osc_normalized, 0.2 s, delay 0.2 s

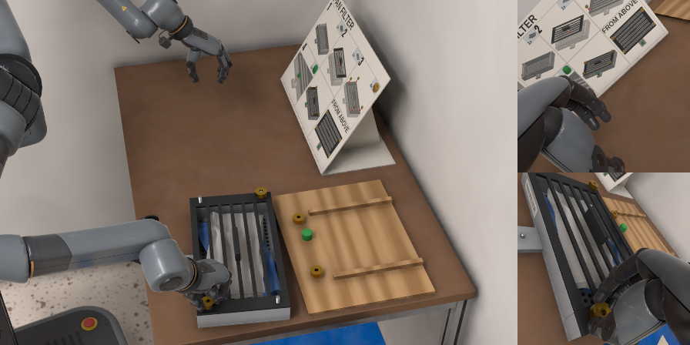R 314 -468 69, 0 0 -100, 93 36 0, 16, tips 17 31 123, 25 63 124, 6 64 125, -14 43 56. L 572 131 155, -1 2 -100, -95 32 2, 46, tips 17 -16 124, 26 -78 125, 6 -78 125, -15 -78 121. Base. Camera -22 -1447 1307, 32 68 -66, 90 -43 -1

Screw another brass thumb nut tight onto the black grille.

[0.008, 0.004, 0.004, -0.004, -0.002, -0.477, 0.97, 0.000, 0.000, 0.000, 0.000, 0.000, 0.000, 0.000, 0.000, 0.000, 0.000, 0.000, 0.000, 0.000, 0.000, 0.000, 0.000, 0.000, 0.000, 0.05, 0.000, 0.000, 0.000, 0.000, 0.000, 0.000, 0.000, 0.000, 0.000, 0.000, 0.000, 0.000, 0.000, 0.000, 0.000]
